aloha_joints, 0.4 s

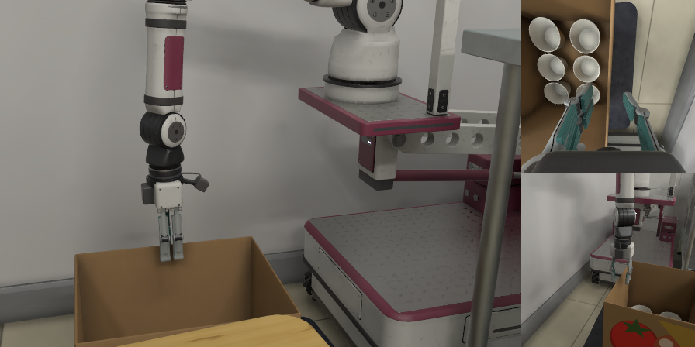R joints -4 67 3 108 -26 6 32, 805 58 353, -1 1 -100, 1 -100 -1, 50. Torso joints 128. Camera 978 1239 909, -28 -90 -32, -96 29 1
[-0.078, 1.172, 0.057, 1.890, -0.462, 0.099, 0.551, 0.42, 0.128]

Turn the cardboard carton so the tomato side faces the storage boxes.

[-0.058, 0.952, 0.077, 2.099, -0.447, 0.117, 0.539, 0.76, 0.128]
